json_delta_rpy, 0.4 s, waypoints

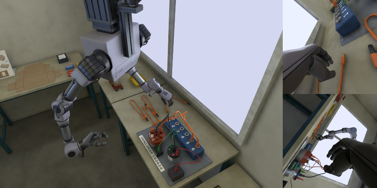R 27 -250 959, 92 39 2, -39 91 14, 25, tips 15 26 124, 22 67 125, 5 67 125, -11 40 66, -27 38 60. L 186 343 870, 10 23 -97, -99 10 -8, 22, tips 15 -28 124, 22 -65 125, 5 -66 125, -11 -40 67, -27 -38 59. Base. Camera 693 -745 1983, -44 63 -64, 84 54 -6

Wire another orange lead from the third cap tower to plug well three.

{"right": {"position": {"x": 0.0, "y": 0.1, "z": 0.0}, "thumb": {"thumb_x": -0.1, "thumb_y": 0.1, "thumb_z": 0.0}, "index": {"index_x": 0.1, "index_y": -0.1, "index_z": 0.0}, "middle": {"middle_x": 0.0, "middle_y": -0.5, "middle_z": 0.1}, "ring": {"ring_x": -0.4, "ring_y": 0.2, "ring_z": -0.8}, "little": {"little_x": 0.0, "little_y": 0.0, "little_z": 0.1}}, "left": {"position": {"x": -12.3, "y": -8.0, "z": 2.0}, "rotation": {"roll": -6.5, "pitch": 1.7, "yaw": 15.7}, "thumb": {"thumb_x": 0.1, "thumb_y": -0.2, "thumb_z": 0.1}, "index": {"index_x": 0.3, "index_y": 0.0, "index_z": 0.0}, "middle": {"middle_x": 0.0, "middle_y": -0.2, "middle_z": 0.0}, "ring": {"ring_x": 0.0, "ring_y": 0.0, "ring_z": 0.1}, "little": {"little_x": 0.3, "little_y": -0.3, "little_z": -0.1}}}
